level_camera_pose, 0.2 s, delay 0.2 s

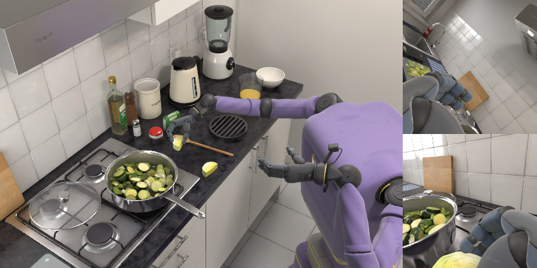R -107 1135 1393, -18 71 -68, -98 -9 17, 31, tips 18 14 106, 26 60 106, 7 60 106. L 210 838 949, -56 7 83, 82 -7 56, 83, tips 17 11 104, 26 -92 107, 7 -92 107. Camera 2173, 0 62 78, 100 1 0
R473784598482571432402491517031t500500500i500500500m500500500 L553710487444507583582493556083t500500500i500500500m500500500

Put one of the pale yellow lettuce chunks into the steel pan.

R471779595480571433402491519016t499510499i500494498m500497499
